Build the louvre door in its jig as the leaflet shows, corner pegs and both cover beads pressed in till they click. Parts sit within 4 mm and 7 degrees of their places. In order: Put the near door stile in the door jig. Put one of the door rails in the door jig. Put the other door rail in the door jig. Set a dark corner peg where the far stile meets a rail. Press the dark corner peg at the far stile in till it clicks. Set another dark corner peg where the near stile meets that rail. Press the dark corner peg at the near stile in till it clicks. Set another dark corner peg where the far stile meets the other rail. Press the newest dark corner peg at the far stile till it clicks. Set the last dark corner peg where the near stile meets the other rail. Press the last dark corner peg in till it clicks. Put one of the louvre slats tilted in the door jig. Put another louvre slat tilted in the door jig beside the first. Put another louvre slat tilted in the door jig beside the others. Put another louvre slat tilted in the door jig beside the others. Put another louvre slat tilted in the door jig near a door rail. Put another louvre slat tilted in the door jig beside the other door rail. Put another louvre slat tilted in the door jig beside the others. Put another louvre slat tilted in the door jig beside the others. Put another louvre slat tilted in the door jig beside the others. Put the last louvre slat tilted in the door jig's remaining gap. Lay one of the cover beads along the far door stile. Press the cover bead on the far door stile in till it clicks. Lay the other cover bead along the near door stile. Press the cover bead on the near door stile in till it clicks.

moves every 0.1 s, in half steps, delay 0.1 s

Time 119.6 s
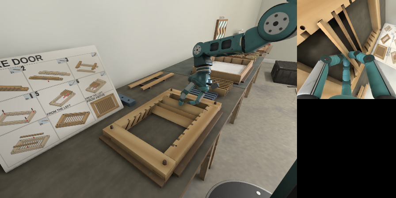C529 R536579388437570465422449537002t500493651i512507652m494503652e593502366

R493510492
hold
hold
hold
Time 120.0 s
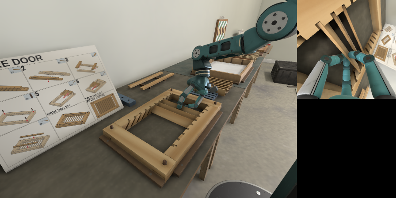C529 R535581386437569465423448537002t500493651i512507652m494503652e592501366

R498498499t500506497i490494495m509495495
Rt500499500i499500500m501500500
R498496496i501500500m499500500
Rt500499500i501501500m499501500
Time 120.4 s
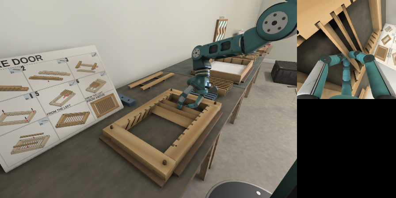C529 R535581386437569465423449537005t500491652i513508653m493504652e592502366

Rt500499499i502501499m498501499
Rt500498499i502501499m498501499
Rt500492500i505503500m492505500
Rt500490501i503502500m491505500
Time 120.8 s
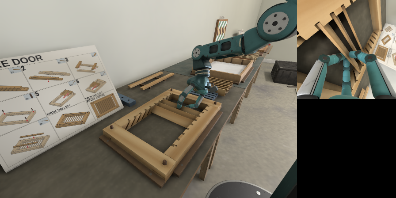C529 R535581386437569465423449537012t500488651i516509652m490506652e592502365

R498498499t500490501i501501500m491505500
R503494502t500496501i499499500
R508484509t500500501m500500501
R515470520t500502500
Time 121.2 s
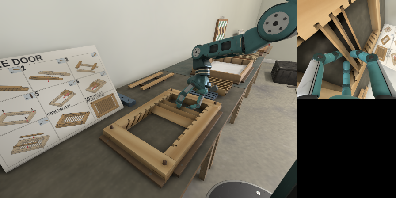C529 R535579387437569465423448537024t500480653i517510652m481511652e593502365

R525456530501500498500t500502500
R534452540508500493500m502499500
R538460546520500485500
R543472549527500478500
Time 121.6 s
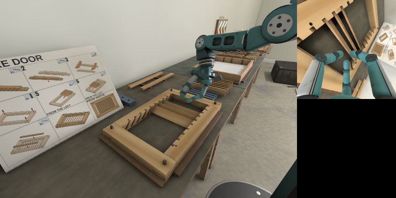C529 R542570395440574469420450534021t500482653i516509652m484509653e596503364

R544482550530500475500
R546486555533500475500
R546490555533500475500
R549492554531500474500
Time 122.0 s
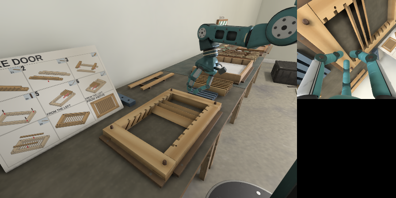C529 R552567406455588488412458524020t500482653i516509652m484509653e598504362

R550492553531502474500
R551492551531502474500
R551492551531500474500
R551496551530500472500
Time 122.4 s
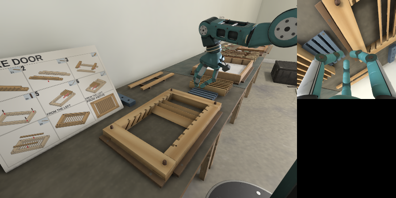C529 R563566417472596508406471517020t500482653i516509652m484509653e598505360

R551504551530502472500
R551516548531502474500
R549528544530500475500
R540532537523500480500
